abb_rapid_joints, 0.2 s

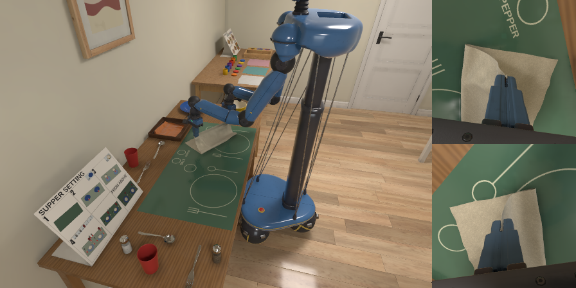R joints -25 0 112 1 -112 -33, 392 -70 865, -1 1 -100, -85 53 1, 2. L joints -6 19 86 -1 -106 -117, 549 169 864, 0 1 -100, 84 -54 0, 2. Torso joints 704. Base. Camera 70 1452 1719, 22 -80 -56, -97 -26 -1
T_ROB_R: MoveAbsJ [-24.6,-0.1,111.9,0.5,-111.9,-32.9], vmax, fine, tool0;
T_ROB_R: g_MoveTo 2.5;
T_ROB_L: MoveAbsJ [-5.9,19.3,86.3,-0.6,-105.6,-117.1], vmax, fine, tool0;
T_ROB_L: g_MoveTo 1.8;
Set_torso [703.7];
Set_base [0.0,0.0,0.0];

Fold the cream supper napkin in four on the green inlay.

T_ROB_R: MoveAbsJ [-21.9,1.6,107.7,1.6,-110.7,-35.3], vmax, fine, tool0;
T_ROB_R: g_MoveTo 5.6;
T_ROB_L: MoveAbsJ [-6.8,22.4,79.7,-0.9,-103.3,-116.3], vmax, fine, tool0;
T_ROB_L: g_MoveTo 0.0;
Set_base [-0.1,0.0,0.0];
